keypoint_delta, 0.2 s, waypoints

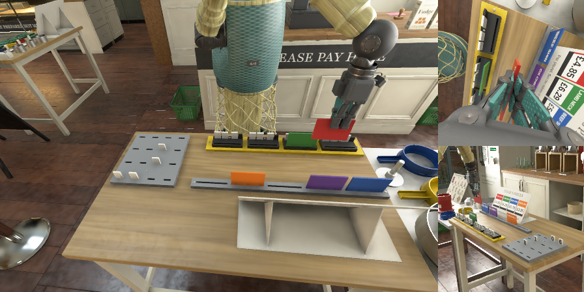R 348 409 510, -4 100 -7, -10 -7 -99, 4. Base. Camera 1408, -4 69 72, 100 6 0

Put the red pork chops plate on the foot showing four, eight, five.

R551520543498500489498500499 B500500500
